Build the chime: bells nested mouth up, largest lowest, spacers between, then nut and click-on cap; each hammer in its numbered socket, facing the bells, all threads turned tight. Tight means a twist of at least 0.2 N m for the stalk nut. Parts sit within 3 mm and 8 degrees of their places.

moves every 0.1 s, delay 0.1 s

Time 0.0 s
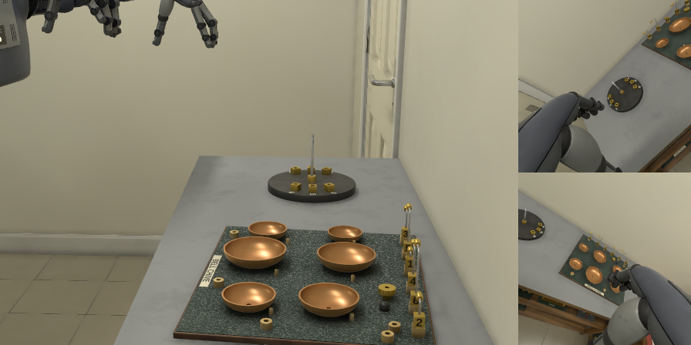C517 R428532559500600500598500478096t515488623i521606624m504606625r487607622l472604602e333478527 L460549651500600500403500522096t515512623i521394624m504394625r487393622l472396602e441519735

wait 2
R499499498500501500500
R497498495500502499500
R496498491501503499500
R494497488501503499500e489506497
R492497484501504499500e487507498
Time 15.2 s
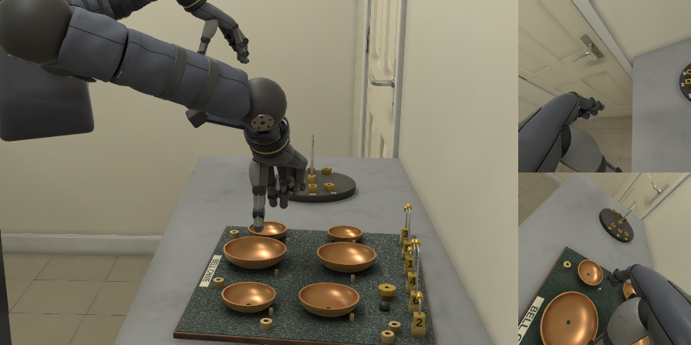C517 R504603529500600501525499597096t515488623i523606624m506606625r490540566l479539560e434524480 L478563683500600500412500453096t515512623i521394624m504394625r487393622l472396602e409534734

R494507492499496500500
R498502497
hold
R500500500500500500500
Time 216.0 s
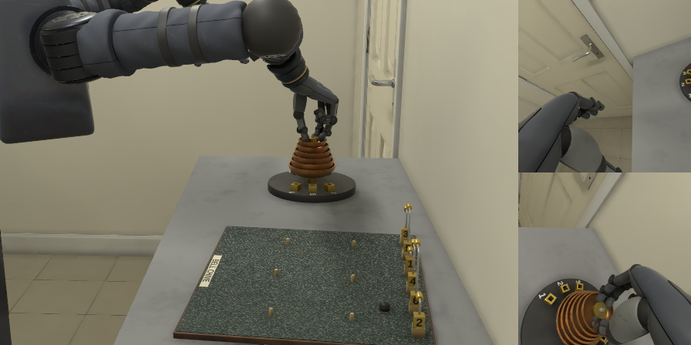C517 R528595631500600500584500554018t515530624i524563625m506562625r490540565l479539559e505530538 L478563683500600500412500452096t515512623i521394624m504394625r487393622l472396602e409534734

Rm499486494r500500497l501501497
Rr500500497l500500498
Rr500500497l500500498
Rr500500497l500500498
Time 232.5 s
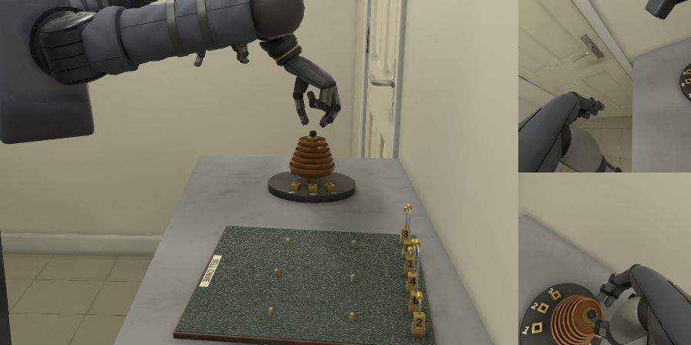C517 R529586631496600500599504488022t514528624i524565625m506565625r490540566l478539559e507524554 L478563683500600500412500452096t515512623i521394624m504394625r487393622l472396602e409534734

R506503499501500507500
R506502499501500506500
R506501499501500506500
R505502499501500506500
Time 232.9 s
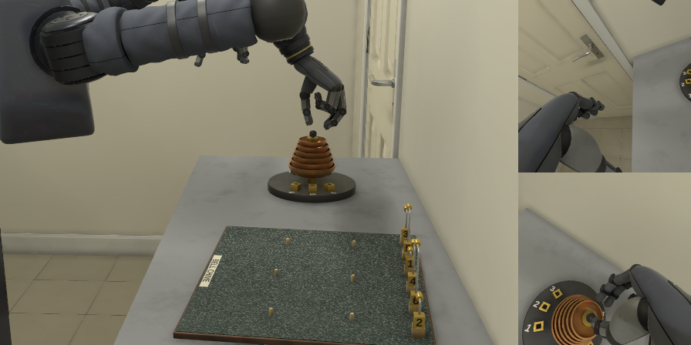C517 R531587631486599502598514487022t514528624i524565625m506565625r490540566l478539559e507526553 L478563683500600500412500452096t515512623i521394624m504394625r487393622l472396602e409534734

R505504499501500506500
R504507499501500504500
R502510499
R501510500
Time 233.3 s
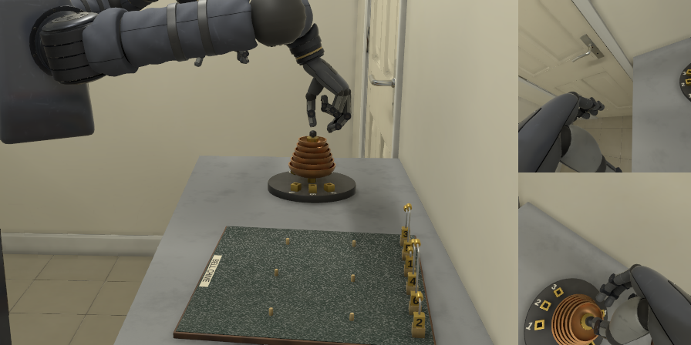C517 R533589631478598503597522488022t514528624i524565625m506565625r490540566l478539559e508528552 L478563683500600500412500452096t515512623i521394624m504394625r487393622l472396602e409534734

R501507500500500500500e500499501
R501508500t501501500
R501510499
R502511499t502503500
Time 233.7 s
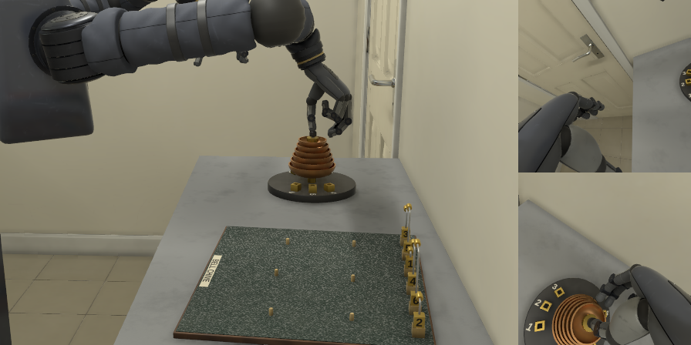C517 R533591631478597504597523488025t514526625i524565625m506565625r490540566l478539559e508528552 L478563683500600500412500452096t515512623i521394624m504394625r487393622l472396602e409534734

R502513499t502504500
R502514499t502506500
Rt502508499
Rt502509499
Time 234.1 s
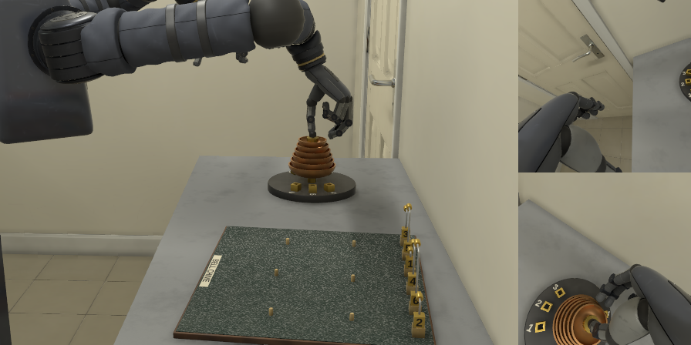C517 R534592631477597504597523488028t514523625i524565625m506565625r490540566l478539559e508529552 L478563683500600500412500452096t515512623i521394624m504394625r487393622l472396602e409534734

Rt502510499
Rt502511499
Rt502512498
Rt502512498
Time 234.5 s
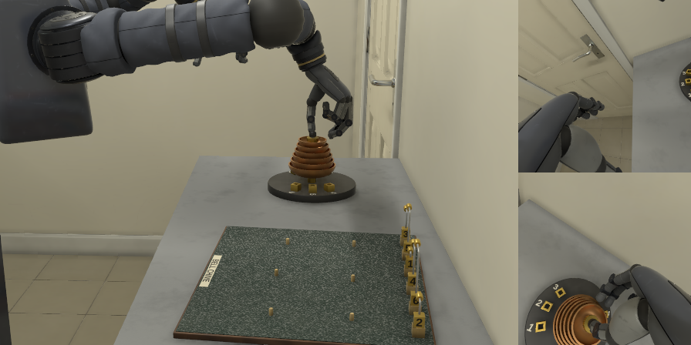C517 R534592631477597504597523488027t515523625i524565625m506565625r490540566l478539559e508529552 L477563683500600500412500452096t515512623i521394624m504394625r487393622l472396602e409534734

Rt502513498
Rt502513498
R502513498t503514498
Rt503515498
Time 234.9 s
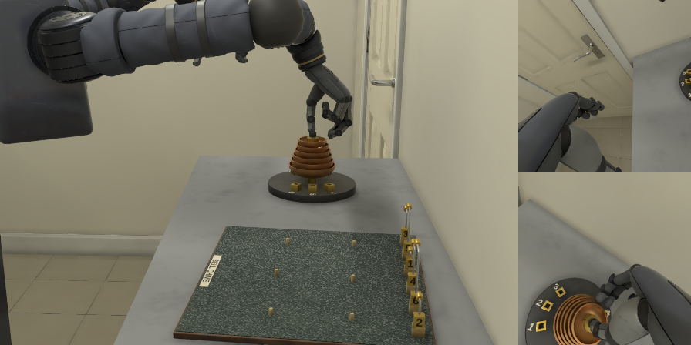C517 R533592631477597504597523488026t514524625i524565625m506565625r490540566l478539559e508529552 L477563683500600500412500452096t515512623i521394624m504394625r487393622l472396602e409534734

hold
R503513498t503515497
R504513497t503516497
R505513497
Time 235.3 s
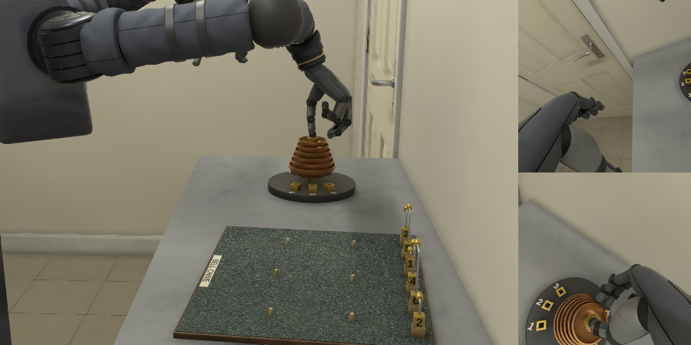C517 R533591631477597504596523488025t514525625i524565625m506565625r490540566l478539559e508529552 L477563683500600500412500452096t515512623i521394624m504394625r487393622l472396602e409534734

R505514497
Rt503517496
R504514497t503518496
Rt503519495
hold
Rt503520495
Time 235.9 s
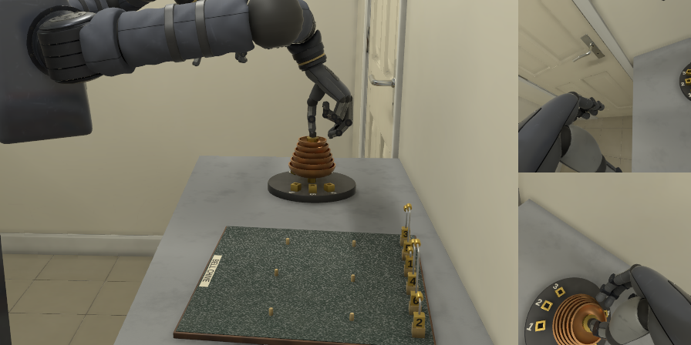C517 R533591631477597504596524488025t515525625i524565625m506565625r490540566l478539559e508529552 L477563683500600500412500452096t515512623i521394624m504394625r487393622l472396602e409534734

R504511498t503520495
R502507498t503521494
R501503499
R501500500t502520494
R501494500
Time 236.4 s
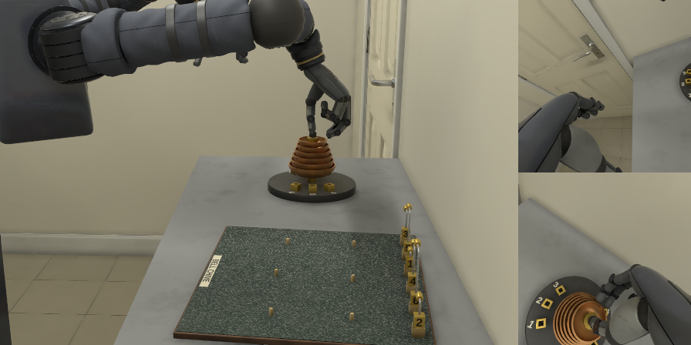C517 R533591631477597503596524488022t516528624i524565625m506565625r490540566l478539559e508529552 L478563683500600500412500452096t515512623i521394624m504394625r487393622l472396602e409534734

R501489500499500497500t502517495
R498489501499500496500t499497501
R495493501499500494500t498486504
R493497501499500494500t498485504
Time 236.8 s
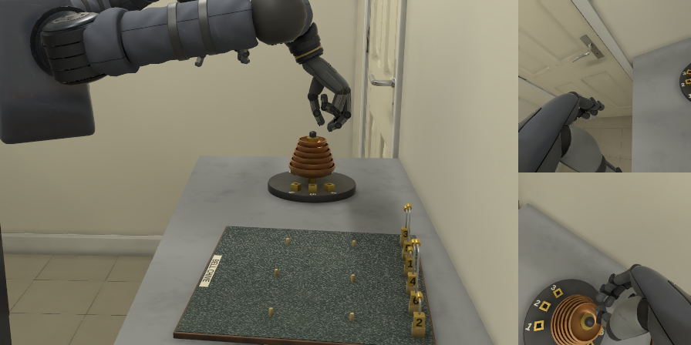C517 R533587631481598502597519488009t517541621i524565625m506565625r490540566l478539559e507527552 L479563683500600500412500453096t515512623i521394624m504394625r487393622l472396602e409534734

R493498501499500494500t499490502
R494499501499500493500
R495499500499500493500t500498501
R494499500499500494500
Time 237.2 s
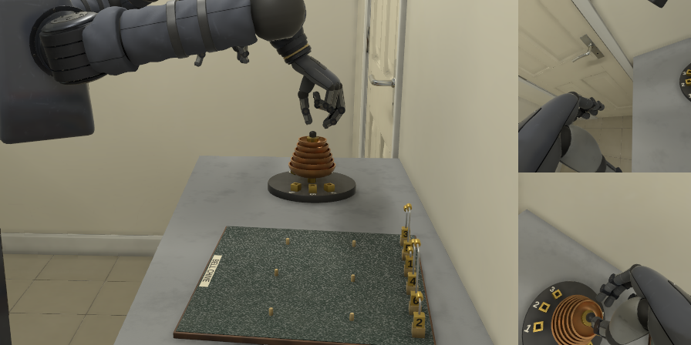C517 R530587631491600501599509487022t515528624i524565625m506565625r490540566l478539559e507525553 L478563683500600500412500453096t515512623i521394624m504394625r487393622l472396602e409534734

R494499501499500494500
R495504501499500495500
R496510501500500496500e501501503
R497514500500500498500e501502503
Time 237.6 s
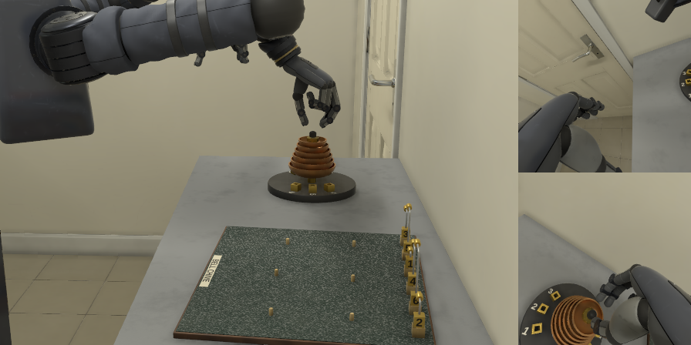C517 R528587631499600500599501487022t515528625i524565625m506565625r490540566l478539559e507525554 L478563683500600500412500452096t515512623i521394624m504394625r487393622l472396602e409534734

R499513500
R500509500
hold
hold
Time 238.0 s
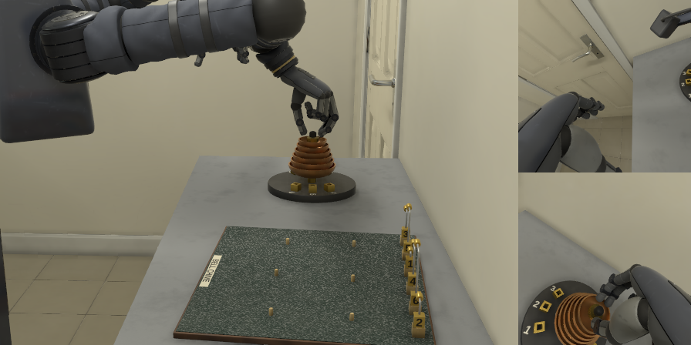C517 R528592631500600500599500487022t515528625i524565625m506565625r490540566l478539559e508526555 L478563683500600500412500452096t515512623i521394624m504394625r487393622l472396602e409534734

hold
Rt500506500i500496501m500495500
hold
Rt500506500i500495500m500495500
Rt500505500i500493500m500495500
Rt500501500i500493500m500495500
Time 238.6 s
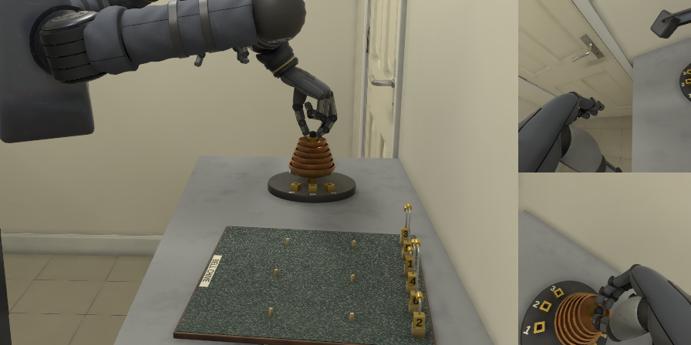C517 R528592631500600500599500487013t515533625i524561626m506561625r490540566l478539559e508526555 L478563683500600500412500452096t515512623i521394624m504394625r487393622l472396602e409534734

Ri500493500m500495500
Rt500504499i500497499m500499500
Rt501510497i499496498m500498498r500500498l501500499
Ri499497498r500500497l501500497
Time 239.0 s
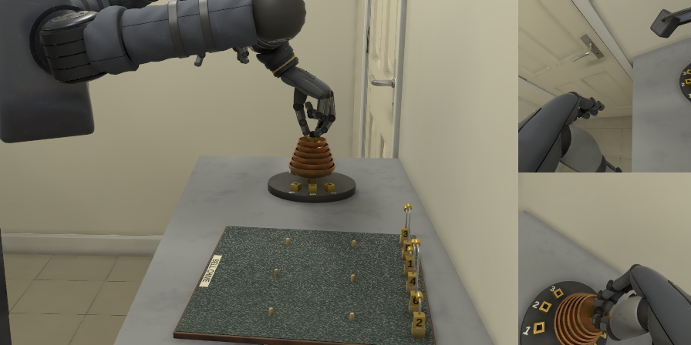C517 R528592631500600500599500487008t515533625i524556627m506557626r490540566l478539559e508526555 L478563683500600500412500452096t515512623i521394624m504394625r487393622l472396602e409534734

hold
Rt500507498r500500497l500500497
Rr500500497
hold
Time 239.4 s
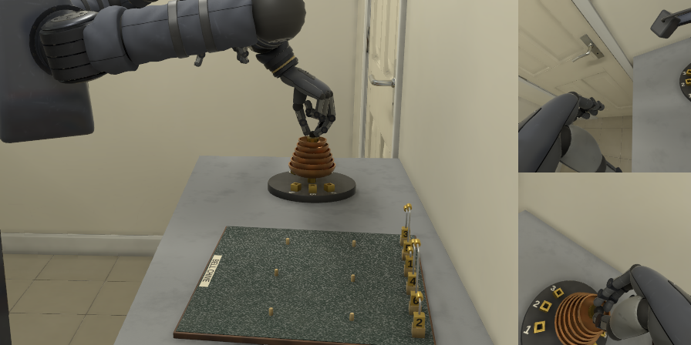C517 R528592631500600500599500487007t515535625i524557626m506557625r491540562l479539556e508526555 L478563683500600500412500452096t515512623i521394624m504394625r487393622l472396602e409534734

Rt501507498r499501498l500501499
R500498500
R500496500
hold
Ri499496499r500501499l500500499
